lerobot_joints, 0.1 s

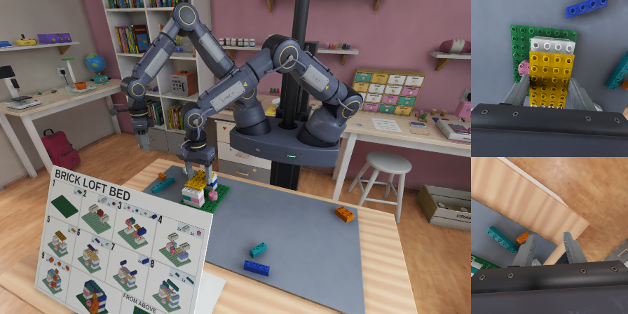R joints 41 23 5 98 -24 49 29, 380 -482 129, 1 0 -100, -78 -62 0, 45. L joints -50 73 -10 62 -6 60 48, 446 -203 89, 0 0 -100, -1 -100 0, 63. Torso joints 541. Base. Camera 993 162 557, -79 -33 -51, -39 92 0
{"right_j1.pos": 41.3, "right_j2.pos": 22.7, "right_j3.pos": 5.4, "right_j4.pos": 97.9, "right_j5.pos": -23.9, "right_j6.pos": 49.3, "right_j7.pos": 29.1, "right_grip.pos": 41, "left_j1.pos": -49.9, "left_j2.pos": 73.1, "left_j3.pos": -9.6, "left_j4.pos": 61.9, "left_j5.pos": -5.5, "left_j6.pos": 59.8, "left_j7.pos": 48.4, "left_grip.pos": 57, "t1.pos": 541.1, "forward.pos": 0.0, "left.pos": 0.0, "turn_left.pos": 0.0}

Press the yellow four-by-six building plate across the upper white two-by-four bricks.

{"right_j1.pos": 41.4, "right_j2.pos": 22.7, "right_j3.pos": 5.4, "right_j4.pos": 97.9, "right_j5.pos": -23.9, "right_j6.pos": 49.4, "right_j7.pos": 29.1, "right_grip.pos": 41, "left_j1.pos": -49.7, "left_j2.pos": 74.0, "left_j3.pos": -9.5, "left_j4.pos": 61.7, "left_j5.pos": -5.4, "left_j6.pos": 59.7, "left_j7.pos": 48.4, "left_grip.pos": 48, "t1.pos": 540.9, "forward.pos": 0.0, "left.pos": 0.0, "turn_left.pos": 0.0}
